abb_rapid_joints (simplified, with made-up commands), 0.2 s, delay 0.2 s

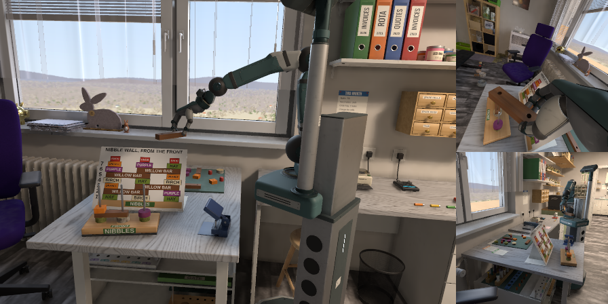R joints -36 -6 120 22 36, 434 312 1144, -5 40 -92, 99 14 1, 26, tips 15 23 124, 24 66 125, 6 62 125. Torso joints 614. Base. Camera -477 1043 1341, 64 -73 -23, -74 -67 4
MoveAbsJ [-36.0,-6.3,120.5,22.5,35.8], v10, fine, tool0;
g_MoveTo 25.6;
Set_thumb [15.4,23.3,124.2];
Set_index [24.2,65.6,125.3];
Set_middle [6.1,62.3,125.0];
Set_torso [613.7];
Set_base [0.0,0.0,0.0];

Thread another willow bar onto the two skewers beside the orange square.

MoveAbsJ [-48.3,-2.2,118.4,20.5,36.8], v300, fine, tool0;
g_MoveTo 11.1;
Set_thumb [17.7,41.2,119.4];
Set_index [22.8,56.4,122.7];
Set_middle [6.1,55.3,123.0];
